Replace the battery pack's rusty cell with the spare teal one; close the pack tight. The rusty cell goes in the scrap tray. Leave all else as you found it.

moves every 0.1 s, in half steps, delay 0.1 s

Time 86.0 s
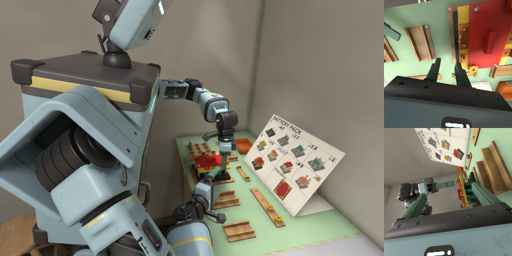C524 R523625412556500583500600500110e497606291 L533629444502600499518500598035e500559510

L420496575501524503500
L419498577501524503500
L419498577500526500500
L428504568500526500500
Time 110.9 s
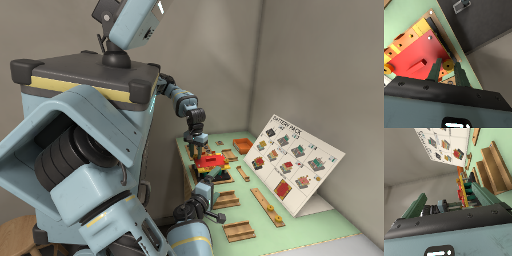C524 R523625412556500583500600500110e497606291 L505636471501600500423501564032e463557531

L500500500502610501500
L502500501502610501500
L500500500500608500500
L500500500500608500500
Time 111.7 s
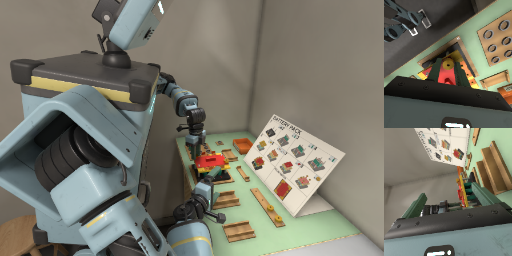C524 R523625412556500583500600500110e497606291 L505636471502600500559499581032e463556532

L500500500500488500500
L500500500500448500500e503496499
L500500500500412500500
L498500499500394500500
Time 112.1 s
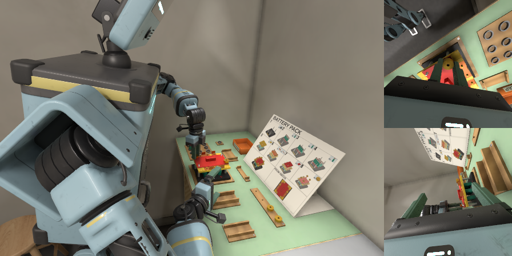C524 R523625412556500583500600500110e497606291 L505636471501600500549499587025e463555531

L498500499500390500500
L498500499498390499500
L498500499498392499500
L499500497500392500500e502500501
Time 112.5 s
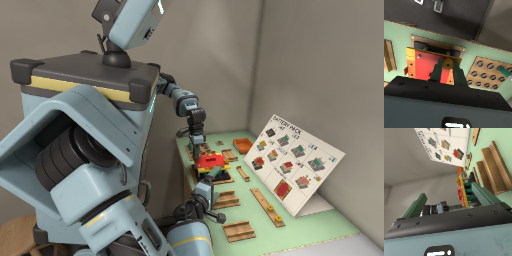C524 R523625412556500583500600500110e497606291 L505636471501600500470500595025e463556531

L499500497498392499500
L499500497498390499500
L499500497498390499500
L499500497498392499500
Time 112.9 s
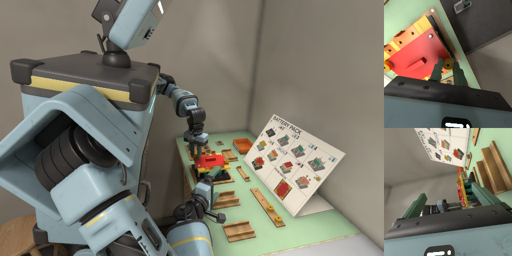C524 R523625412556500583500600500110e497606291 L505636471501600501410500543025e463557531

L500500496498392499500
L500500496498390499500e500498500
L502500496498390499500
L502500496498392499500
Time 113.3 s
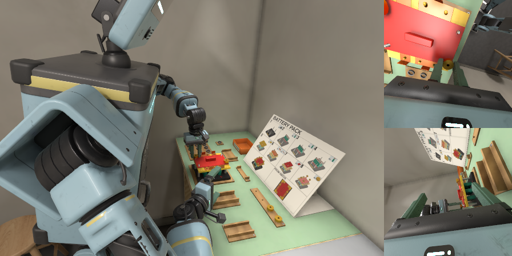C524 R523625412556500583500600500110e497606291 L505636471500600500407500464025e462558531

L502500496499392497500
L502500496499390497500
L502500496499390497500
L504500497499392497500e500502500
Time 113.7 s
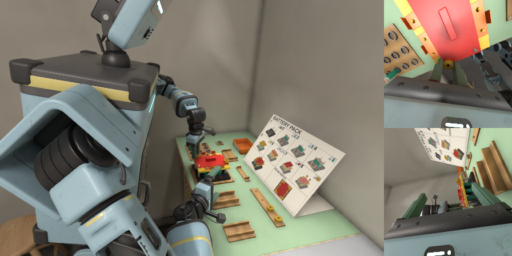C524 R523625412556500583500600500110e497606291 L504635471500600500463500407025e461558531

L504500497499392497500
L504500497498390499500
L503500499498390499500
L503498499500392500500e500498500
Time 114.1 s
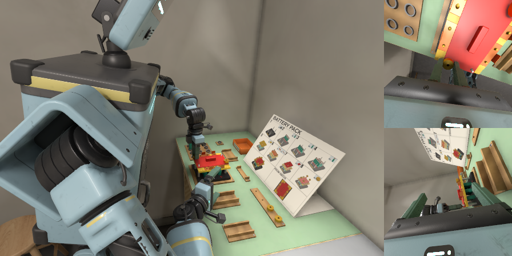C524 R523625412556500583500600500110e497606291 L505635471501600499543499410025e461559532

L503498499500392500500
L503496499500390500500
L500496500500398500500
L500498500500436500500
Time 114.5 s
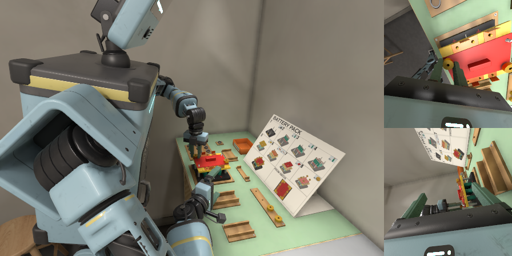C524 R523625412556500583500600500110e497606291 L505635471501600500595499470025e461559531

L500500500
hold
hold
L500498500500546500500
